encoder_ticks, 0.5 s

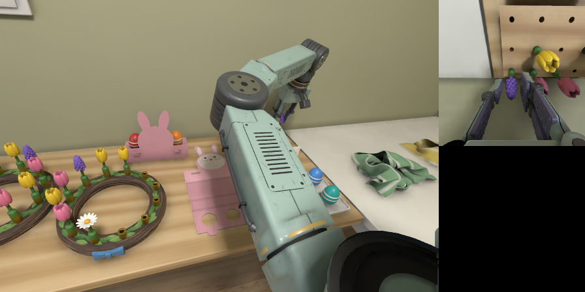R joints 28 105 91 66 89 87 120, 578 -588 82, 21 -15 -97, 56 83 0, 33. Torso joints 552. Camera 311 132 455, 49 -66 -58, -77 -64 8
2362,3238,3084,2802,3063,3041,3414,33,552

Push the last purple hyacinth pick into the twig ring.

2360,3230,3089,2809,3068,3032,3410,19,552
